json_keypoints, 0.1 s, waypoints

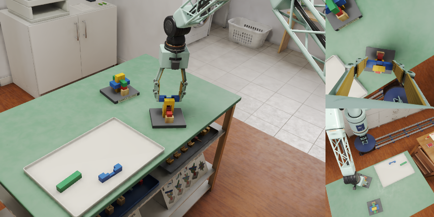R 926 -241 123, 0 0 -100, -67 -74 0, 95. Camera 215 751 890, 49 -66 -57, -76 -64 9
{"arm": {"points": [926.0, -241.4, 243.1, 964.3, -198.6, 123.0, 887.3, -283.9, 123.1]}}

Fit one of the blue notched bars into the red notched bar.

{"arm": {"points": [925.0, -241.0, 234.5, 960.4, -201.5, 114.5, 889.3, -280.3, 114.5]}}
